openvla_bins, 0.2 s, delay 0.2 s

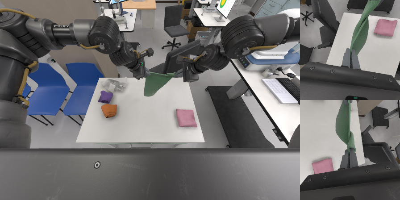R 146 -134 540, -35 5 93, -5 -100 3, 3. L -11 -150 560, 44 10 89, 13 98 -17, 3. Base. Camera 1543, 0 -53 -85

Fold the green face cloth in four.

126 132 131 128 121 128 0 128 122 122 132 109 138 1 128 128 128
